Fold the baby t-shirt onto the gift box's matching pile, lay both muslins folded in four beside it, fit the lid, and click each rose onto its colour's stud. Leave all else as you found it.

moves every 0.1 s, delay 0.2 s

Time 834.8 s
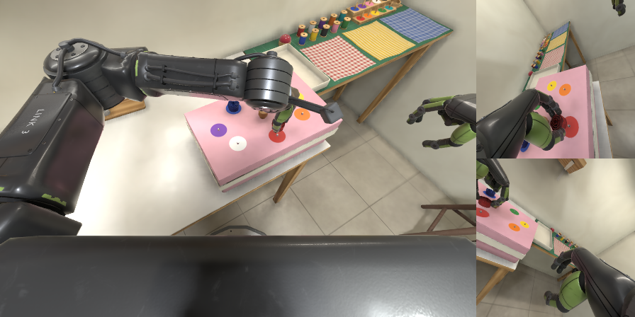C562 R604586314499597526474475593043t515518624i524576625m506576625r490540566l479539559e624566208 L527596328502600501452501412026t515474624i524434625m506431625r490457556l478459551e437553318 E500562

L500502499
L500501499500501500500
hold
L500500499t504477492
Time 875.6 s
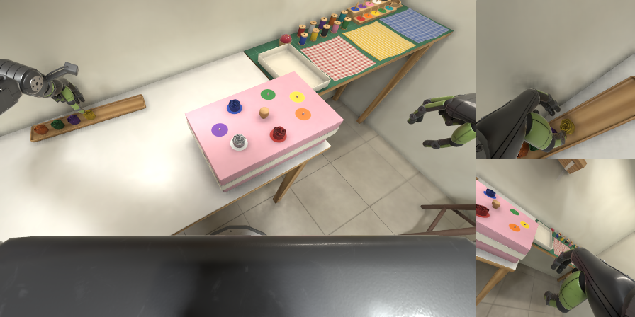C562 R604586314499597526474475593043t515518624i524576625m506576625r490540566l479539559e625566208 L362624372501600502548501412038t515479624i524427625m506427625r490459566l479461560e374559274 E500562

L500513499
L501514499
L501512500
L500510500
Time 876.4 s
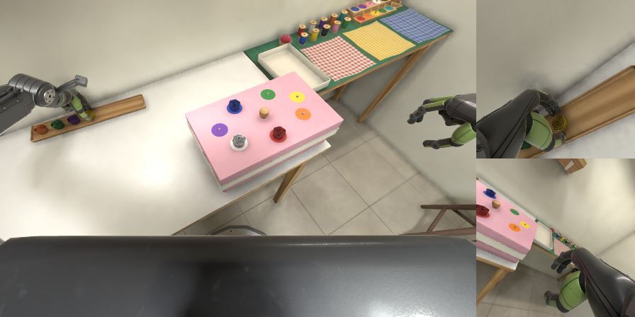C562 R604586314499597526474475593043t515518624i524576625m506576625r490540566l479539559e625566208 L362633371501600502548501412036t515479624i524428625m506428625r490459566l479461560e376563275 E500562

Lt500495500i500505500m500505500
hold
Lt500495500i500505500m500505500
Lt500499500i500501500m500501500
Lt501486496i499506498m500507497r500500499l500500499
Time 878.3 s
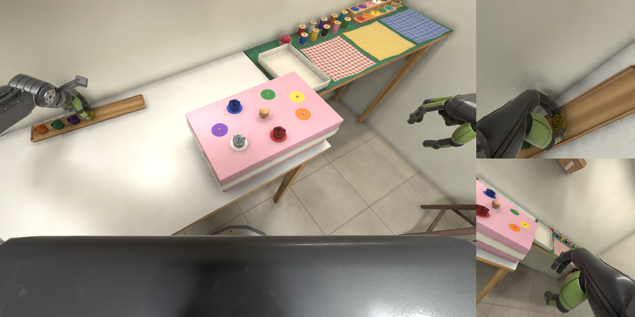C562 R604586314499597526474475593043t515518624i524576625m506576625r490540566l479539559e625566208 L362633372501600502548501412026t515474624i523433625m506432625r490459557l479460551e376563276 E500562

hold
L499497500
hold
L499497499
L499497499
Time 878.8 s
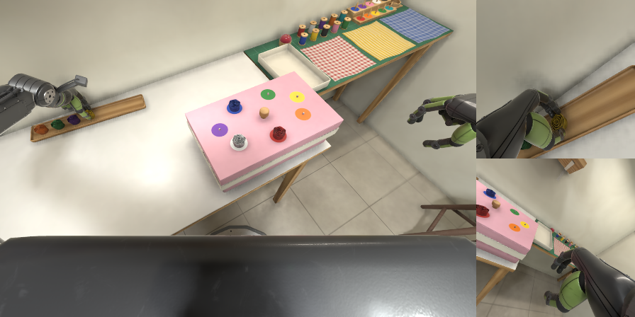C562 R604586314499597526474475593043t515518624i524576625m506576625r490540566l479539559e625566208 L362633372501600502548501412026t515474624i523433625m506432625r490458556l478459551e376563276 E500562

L499496500
L499496500
L499496500
L499496500
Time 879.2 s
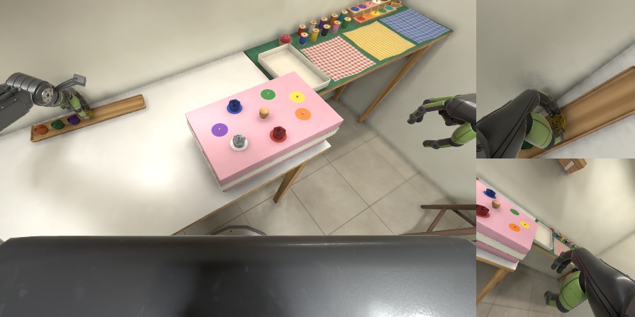C562 R604586314499597526474475593043t515518624i524576625m506576625r490540566l479539559e625566208 L362632372501600502548501412026t515474624i523433625m506432625r490458556l478459551e375562275 E500562

L499495500
L499494499
L500494499
L500494500
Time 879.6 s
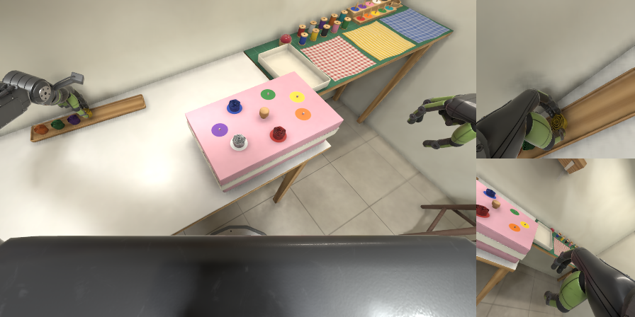C562 R604586314499597526474475593043t515518624i524576625m506576625r490540566l479539559e625566208 L361631372501600502548501412026t515474624i523433625m506432625r490458556l478459551e375562275 E500562

L501494500
L501493500
L502492499
L503491499t502466487m500517494r500499499l500499500
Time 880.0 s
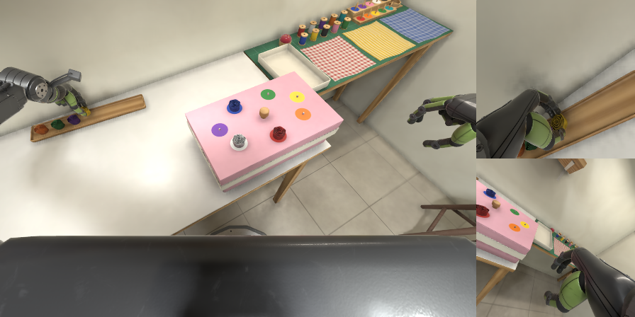C562 R604586314499597526474475593043t515518624i524576625m506576625r490540566l479539559e625566208 L361628372501600502548501412026t515474624i523433625m506432625r490458556l478459551e375561275 E500562

L504490499
L505489500500501500500
L507489500500502500500
L509488500499502500500
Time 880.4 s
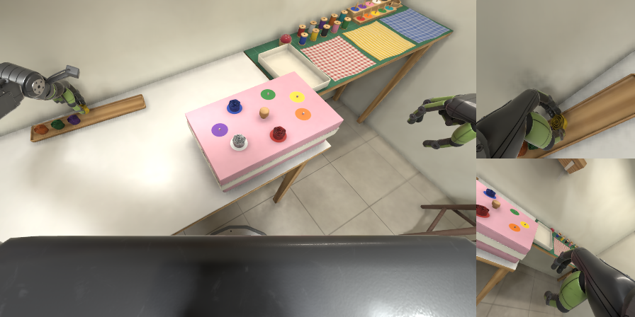C562 R604586314499597526474475593043t515518624i524576625m506576625r490540566l479539559e625566208 L362625372501600502548501412026t514474624i523433625m506432625r490457556l478458551e374560274 E500562

L510488499500503500500e498492499
L511487499500503500500
L512486499500502500500
L514486499500502500500
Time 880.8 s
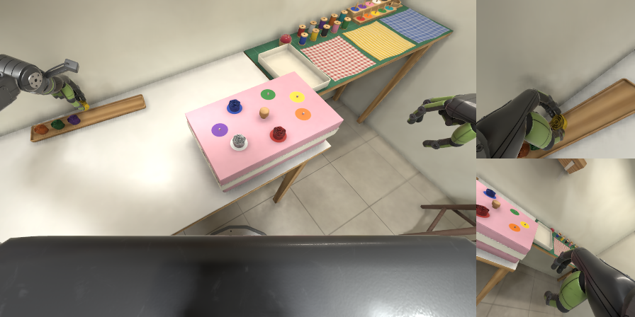C562 R604586314499597526474475593043t515518624i524576625m506576625r490540566l479539559e625566208 L365621372501600501545501411026t513474624i523433625m506431625r490457556l478458551e373558273 E500562

L516486499500503500500
L517485500
L518485500500502500500t505466486
L521485499500503500500
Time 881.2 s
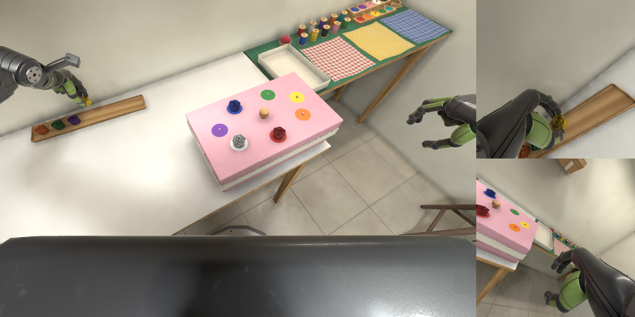C562 R604586314499597526474475593043t515518624i524576625m506576625r490540566l479539559e625566208 L371615371500600502541501409026t513474624i523433625m506431625r490457556l478458551e373556272 E500562

L522485499499503499500
L524485499499504499500
L526485499500505500500
L528485499500506500500
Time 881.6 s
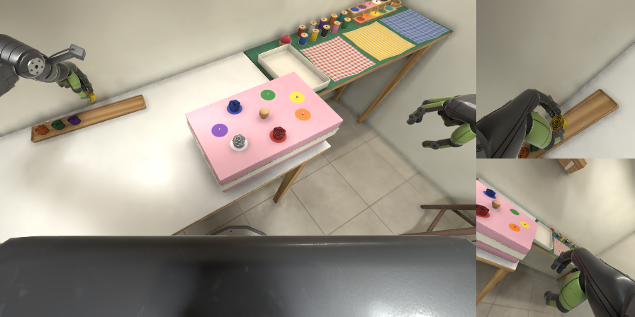C562 R604586314499597526474475593043t515518624i524576625m506576625r490540566l479539559e625566208 L380609371501600501538501408026t514474624i523433625m506432625r490457556l478458551e373555272 E500562

L530485499500506500500
L531486499500506500500
L533486499500506500500
L534486499500505500500
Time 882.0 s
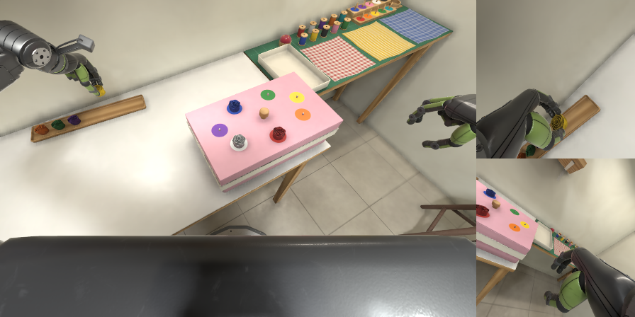C562 R604586314499597526474475593043t515518624i524576625m506576625r490540566l479539559e625566208 L392603370501600501530501405026t514474624i523433625m506432625r490457556l478458551e373554274 E500562

L537487499500506500500e505494511
L539488499500506499500
L541488499499506499500
L543488499499505500500
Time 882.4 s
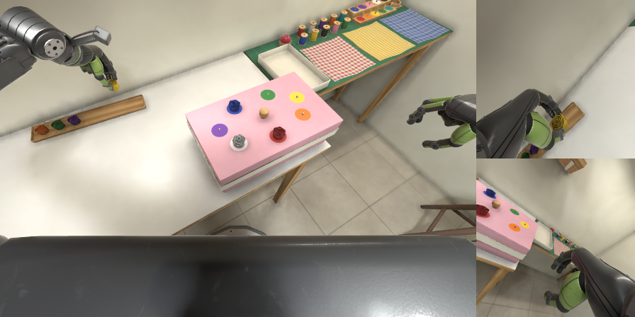C562 R604586314499597526474475593043t515518624i524576625m506576625r490540566l479539559e625566208 L407597370500600502522502403026t514474624i523433625m506432625r490457556l478458551e375552277 E500562

L542490499500505500500
L527495499500504500500
L509498499
hold
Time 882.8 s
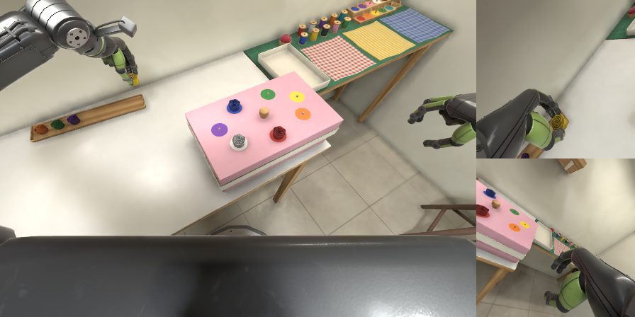C562 R604586314499597526474475593043t515518624i524576625m506576625r490540566l479539559e625566208 L425592369501600501514501401026t514474624i523433625m506432625r490457556l478458551e379551284 E500562

hold
hold
hold
Lt506466486
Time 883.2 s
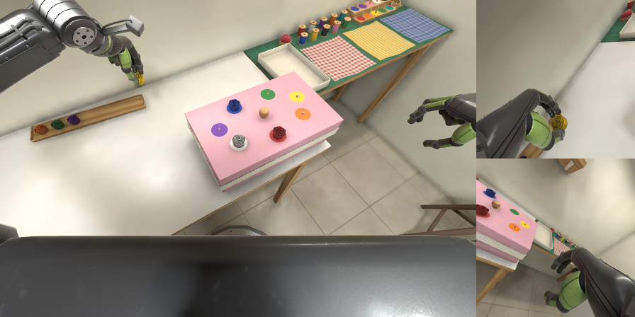C562 R604586314499597526474475593043t515518624i524576625m506576625r490540566l479539559e625566208 L427592369501600501513501401026t514474624i523433625m506432625r490457556l478458551e380551286 E500562

hold
hold
L520497499500503500500
L541494498500506500500
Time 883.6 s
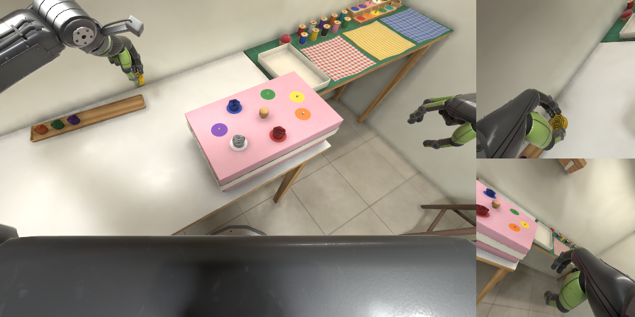C562 R604586314499597526474475593043t515518624i524576625m506576625r490540566l479539559e625566208 L427592369501600501513501401026t516474624i523433625m506432625r490457556l478458551e380551285 E500562

L553492498501508500500e520498524
L554492499501509500500e521496524
L554494498500509500500e524496525
L554496497499508500500
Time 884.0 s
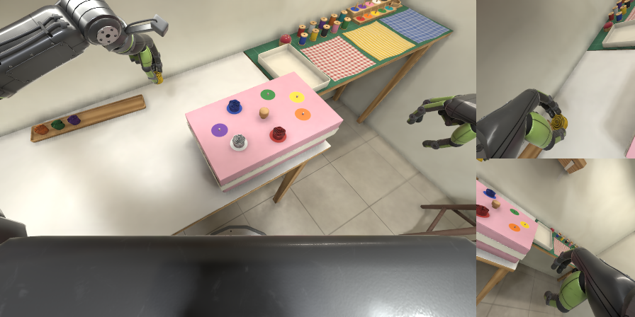C562 R604586314499597526474475593043t515518624i524576625m506576625r490540566l479539559e625566208 L444590369501600501504501400026t516474624i523433625m506432625r490457556l478458551e385552292 E500562

L554495498500508500500
L554497498500508500500t503466486
L553498498500508499500
L552498498501508499500e535498520
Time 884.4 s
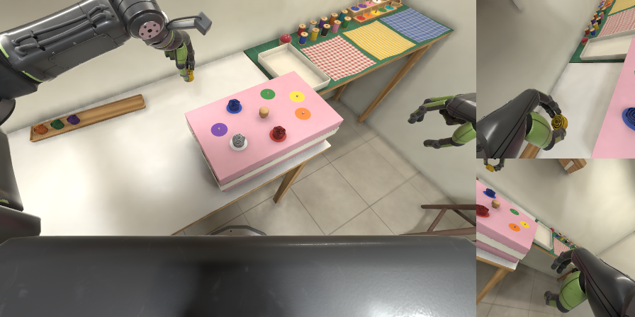C562 R604586314499597526474475593043t515518624i524576625m506576625r490540566l479539559e625566208 L468588368500600501491501400026t516474624i523433625m506432625r490457556l478458551e397550303 E500562

L551499498501508500500e535495518
L549499498500508500500
L547501498500507500500
L545499498501505499500
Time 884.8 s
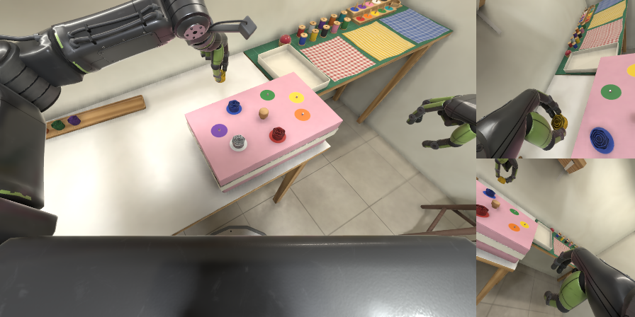C562 R604586314499597526474475593043t515518624i524576625m506576625r490540566l479539559e624565208 L490588367500600501479501402026t516474624i523433625m506432625r490457556l478458551e412549312 E500562

L541501498500504499500
L540502498500503499500
L537502498501503500500
L535502497501504500500e532498504
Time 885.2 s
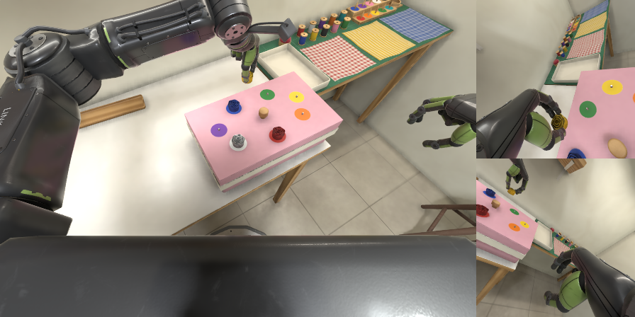C562 R604586314499597526474475593043t515518624i524576625m506576625r490540566l479539559e624566208 L510589367501600500472500404026t516474624i523433625m506432625r490457556l478458551e427550317 E500562

L532502498500504500500t502466486e529498502
L529502498500504499500e529499502
L527503498501504499500
L525503498501503500500
